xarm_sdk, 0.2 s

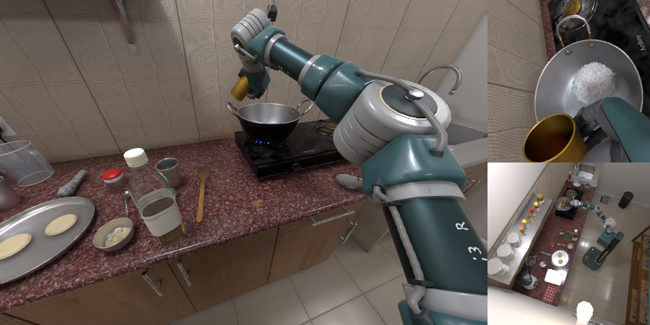R 790 11 1194, 82 47 -33, 17 -75 -64, 50, tips 16 12 124, 20 76 126, 3 77 126, -13 75 122, -28 67 109. Base. Head 2 35. Camera 144 2 1295, 82 3 -58, 4 -100 0
arm.set_servo_cartesian([789.5, 10.6, 1194.2, -117.3, -43.5, -40.3])
arm.set_gripper_position(441)
arm.move_thumb(15.6, 11.8, 124.1)
arm.move_index(20.3, 76.0, 126.0)
arm.move_middle(3.2, 77.1, 126.3)
arm.move_ring(-13.1, 74.8, 121.6)
arm.move_little(-27.9, 66.8, 109.3)
base.move(0.0, 0.0, 0.0)
head.move(2.3, 35.0)

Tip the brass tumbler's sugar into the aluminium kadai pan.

arm.set_servo_cartesian([760.7, 25.0, 1191.0, -127.5, -50.8, -31.2])
arm.set_gripper_position(309)
arm.move_thumb(18.1, 51.5, 113.1)
arm.move_index(20.0, 50.8, 119.2)
arm.move_middle(4.7, 61.9, 122.6)
arm.move_ring(-12.2, 70.1, 120.5)
arm.move_little(-27.8, 66.6, 109.3)
base.move(-0.1, 0.0, 0.0)
